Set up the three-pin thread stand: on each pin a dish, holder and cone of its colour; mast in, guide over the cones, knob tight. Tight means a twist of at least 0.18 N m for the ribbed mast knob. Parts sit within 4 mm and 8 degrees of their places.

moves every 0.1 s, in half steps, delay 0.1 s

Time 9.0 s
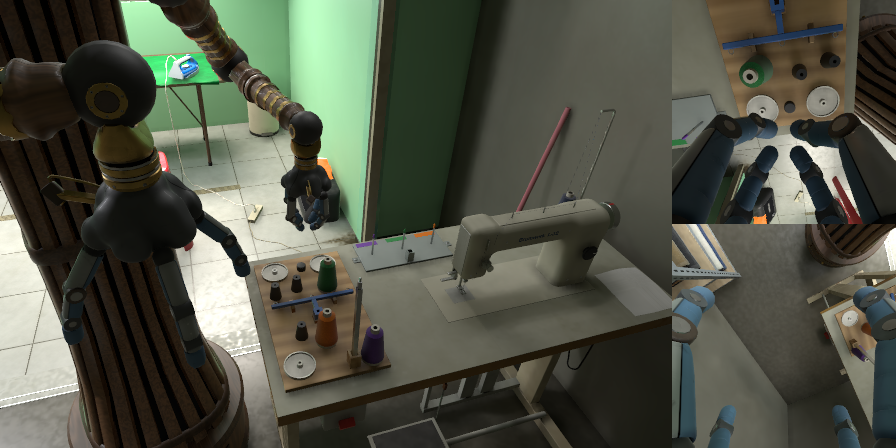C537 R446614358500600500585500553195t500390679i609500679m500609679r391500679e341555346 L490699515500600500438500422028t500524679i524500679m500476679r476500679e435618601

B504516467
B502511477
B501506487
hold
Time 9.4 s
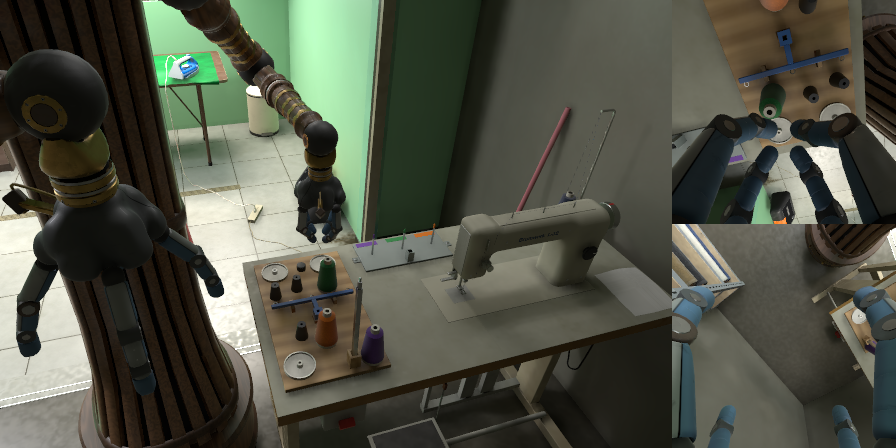C537 R439614352500600500589500545195t500390679i609500679m500609679r391500679e334555349 L496699505500600500431500427028t500524679i524500679m500476679r476500679e447618596

hold
hold
hold
hold
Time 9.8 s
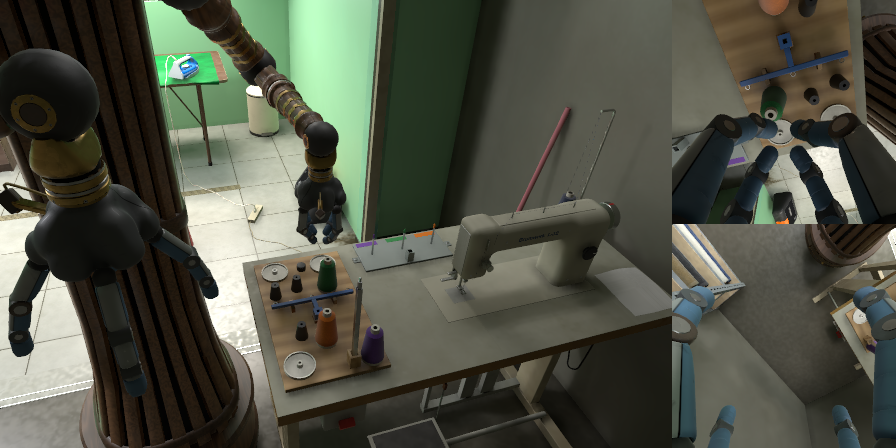C537 R438614352500600500590500544195t500390679i609500679m500609679r391500679e334555349 L496699505500600500431500428028t500524679i524500679m500476679r476500679e447618596

hold
hold
hold
hold
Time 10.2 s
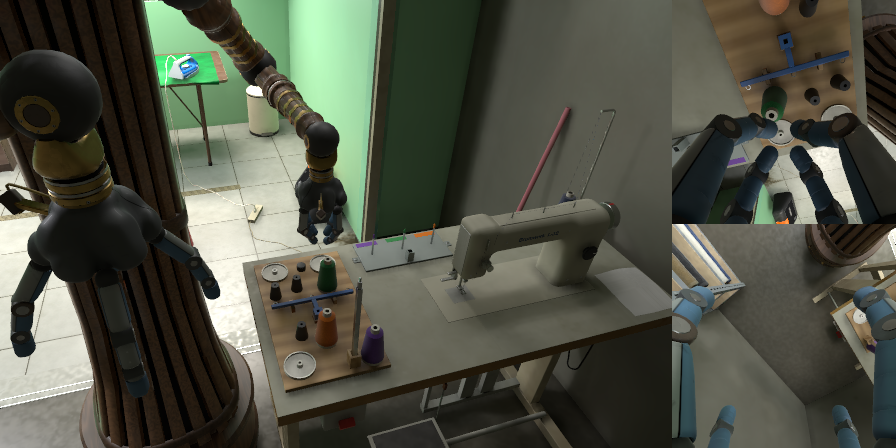C537 R438614352500600500590500544195t500390679i609500679m500609679r391500679e334555349 L497699505500600500431500428028t500524679i524500679m500476679r476500679e447618596

L496506509
L498518521
L500536537500498500500e472500506
L502554548500496500500e444514499
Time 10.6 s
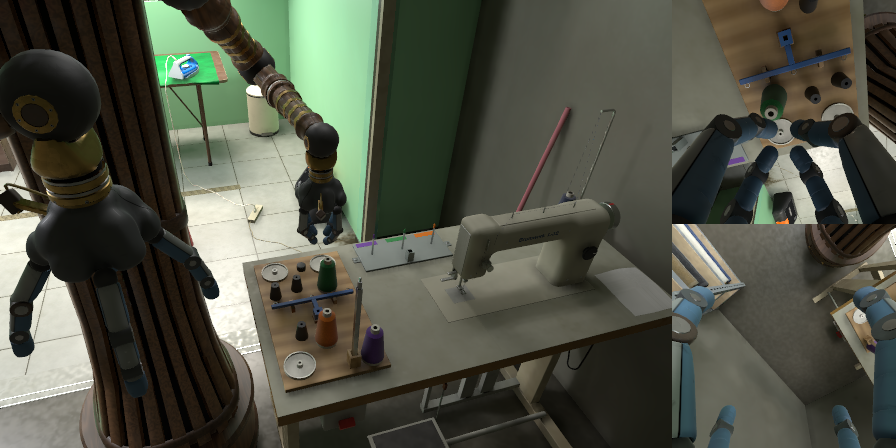C537 R438614352500600500590500544195t500390679i609500679m500609679r391500679e334555349 L497702507500600500431500428028t500524679i524500679m500476679r476500679e444618597

L501568556498494499500e442514499
L499576558498494499500e458504503
L497580557501494498500e473500502
L499582551501492498500e480504496
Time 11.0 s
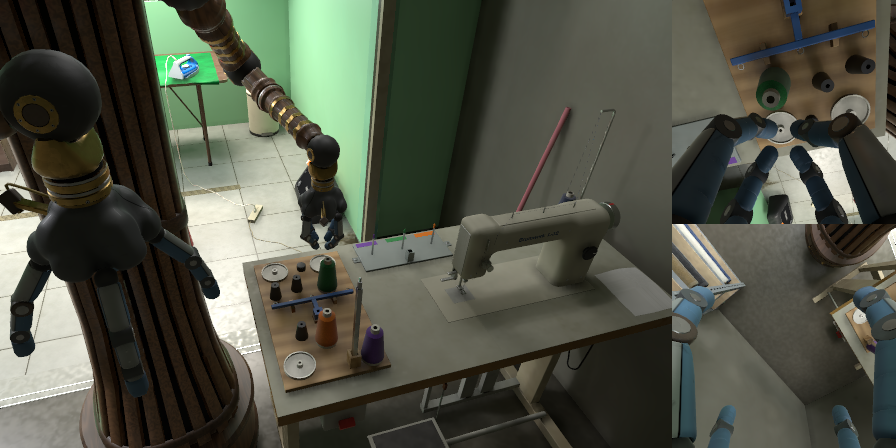C537 R438614352500600500590500544195t500390679i609500679m500609679r391500679e334555349 L497718519500600500434500425028t500524679i524500679m500476679r476500679e434619598

L498580544e483510493
L496570537498496499500e488510493
L496550526e494508493
L497528518501498498500
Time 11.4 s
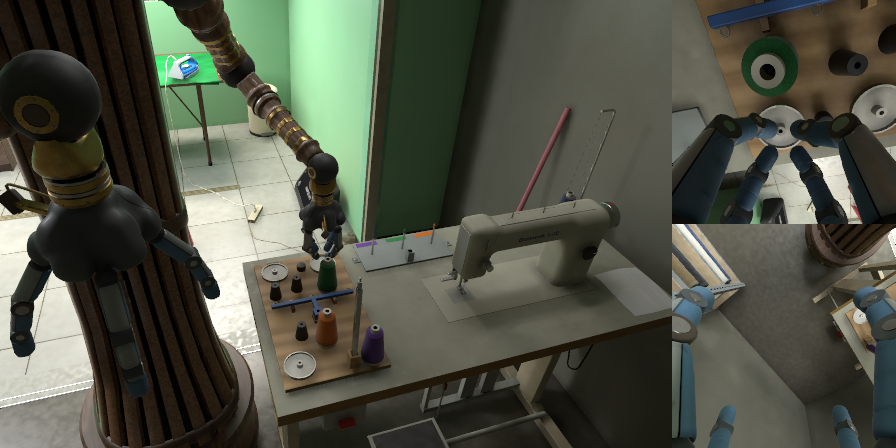C537 R438614352500600500590500544195t500390679i609500679m500609679r391500679e335555349 L497736529500600499437499422028t500524679i524500679m500476679r476500679e431621597

L496512509
hold
hold
hold
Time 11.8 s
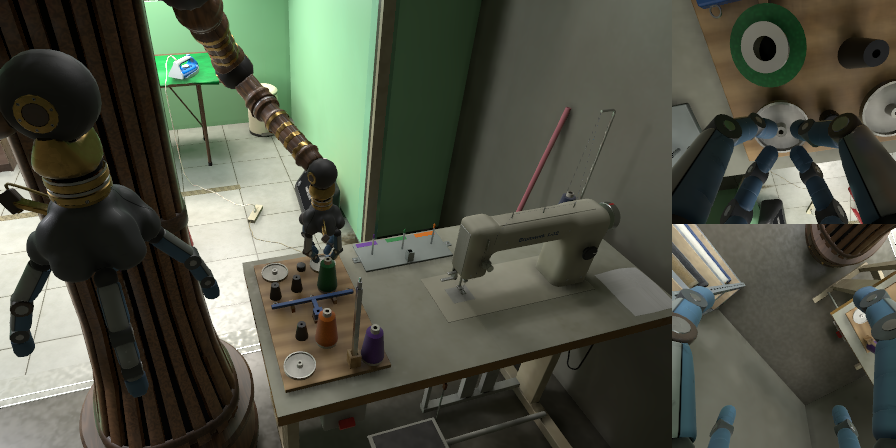C537 R438614352500600500590500544195t500390679i609500679m500609679r391500679e334555349 L497738530500600500438500422028t500524679i524500679m500476679r476500679e431621596

L498500499
L498506499
L498508499
L500508500
L500508500
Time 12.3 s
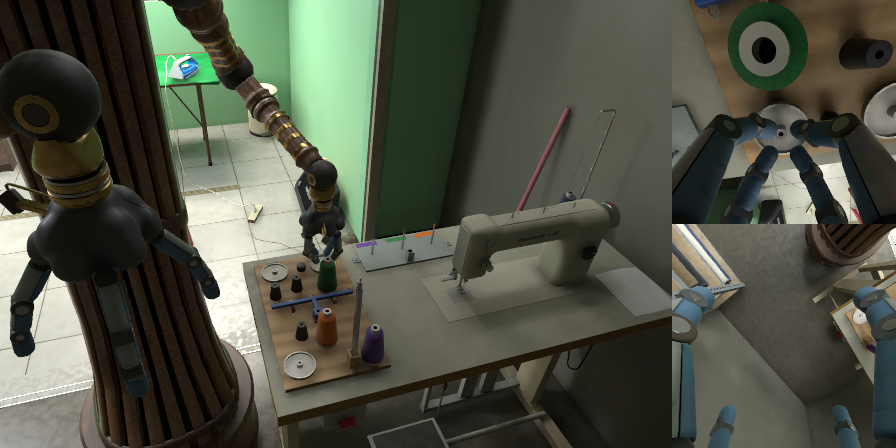C537 R438614352500600500590500544195t500390679i609500679m500609679r391500679e335555349 L497739530500600500438500422028t500524679i524500679m500476679r476500679e431622595

L498508499
L497508501
L497508501
L497508501
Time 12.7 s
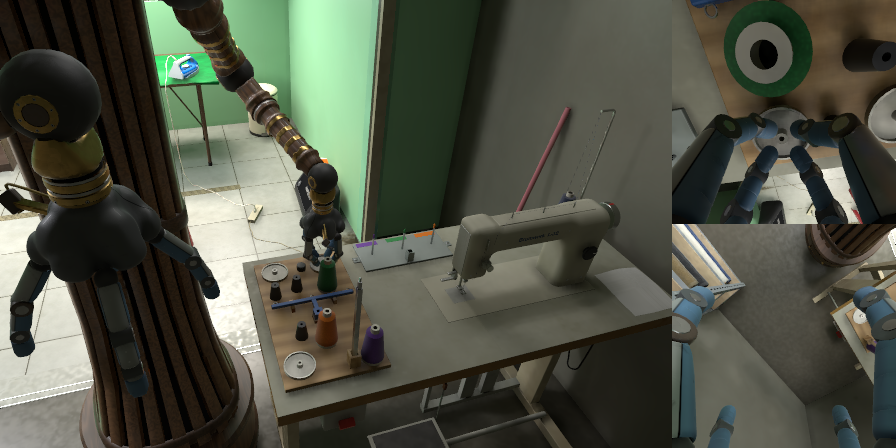C537 R438614352500600500590500544195t500390679i609500679m500609679r391500679e335555349 L497742529500600500438500422028t500524679i524500679m500476679r476500679e431623594

L497508501
L497510501
L497510501
L497508501
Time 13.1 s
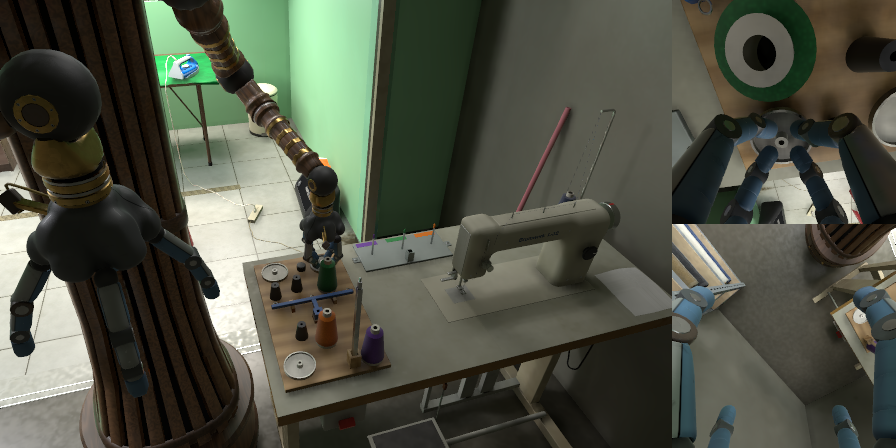C537 R438614352500600500590500544195t500390679i609500679m500609679r391500679e335555349 L497744529500600500438500422028t500524679i524500679m500476679r476500679e431624593

L497508501
L497498501
hold
hold
